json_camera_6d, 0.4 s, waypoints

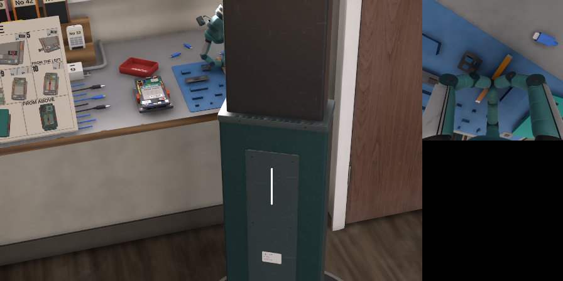R 36 -221 2091, 5 83 56, 97 -17 17, 9, tips 0 -13 136, 11 6 136, -12 7 136. Base. Camera 979, -5 -83 -55
{"arm": {"position": [0.036, -0.221, 2.091], "rotation": [-0.233, -0.532, 0.814, 0.971, -0.169, 0.168], "gripper": 0.009, "thumb": [0.000, -0.013, 0.136], "index": [0.011, 0.006, 0.136], "middle": [-0.012, 0.007, 0.136]}, "base": [0.000, 0.000, 0.000]}

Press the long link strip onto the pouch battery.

{"arm": {"position": [0.036, -0.228, 2.087], "rotation": [-0.233, -0.531, 0.815, 0.971, -0.169, 0.168], "gripper": 0.000, "thumb": [0.000, -0.010, 0.134], "index": [0.009, 0.005, 0.135], "middle": [-0.009, 0.005, 0.135]}, "base": [0.000, 0.000, 0.000]}
